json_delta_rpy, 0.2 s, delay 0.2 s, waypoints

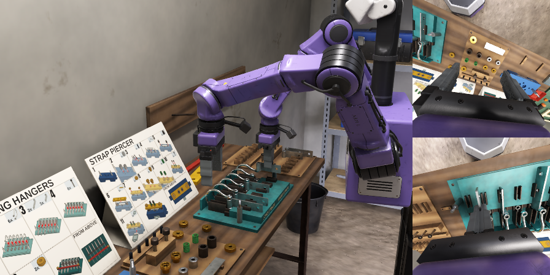R 392 -182 112, 0 -1 -100, 20 98 -1, 3. L 479 285 261, 0 0 -100, 0 100 0, 94. Base. Camera 177 1411 759, 26 -91 -32, -96 -26 -2

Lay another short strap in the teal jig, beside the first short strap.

{"right": {"position": {"x": 1.2, "y": 7.8, "z": -28.5}, "rotation": {"roll": 0.3, "pitch": -0.1, "yaw": 0.6}, "grip": 0.00}, "left": {"position": {"x": 0.3, "y": -0.9, "z": 0.1}}, "base": {"forward": -0.2, "left": 0.0, "turn_left": 0.0}}
